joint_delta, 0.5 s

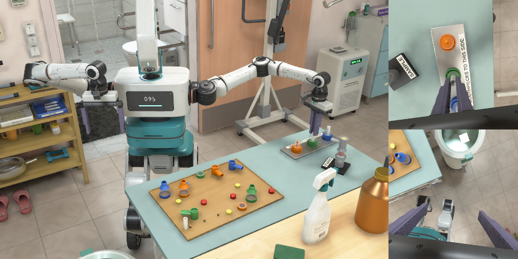R joints 133 44 -95 116 -51 98 -106, 321 -160 226, 0 0 -100, 1 -100 0, 128. L joints 70 127 -76 76 -78 91 -105, 75 740 82, 0 0 -100, -83 -55 0, 13. Torso joints 244. Base. Camera 1713 281 1030, -87 -5 -50, -5 100 -2

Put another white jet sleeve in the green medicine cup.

R500499500500500500500500 L503500494502500495500511 B500500500
